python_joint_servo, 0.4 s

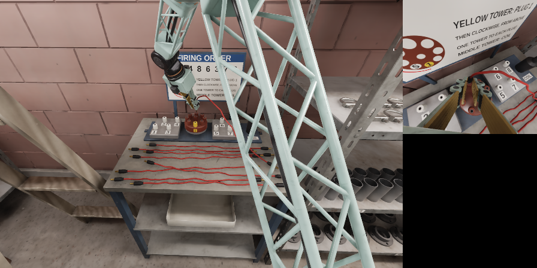R joints -13 34 94 -40 44 89, 923 49 163, 33 -38 -86, -76 -66 0, 15. Torso joints 28. Base. Head -12 37. Camera 65 192 612, 78 -17 -60, -21 -98 0
arm.servo_j([-0.224, 0.595, 1.636, -0.695, 0.768, 1.557])
arm.gripper.move(0.015)
torso.move(0.028)
base.move(0.000, 0.000, 0.000)
head.move(-0.211, 0.643)

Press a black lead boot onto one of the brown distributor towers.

arm.servo_j([-0.226, 0.598, 1.639, -0.695, 0.766, 1.561])
arm.gripper.move(0.000)
head.move(-0.212, 0.643)
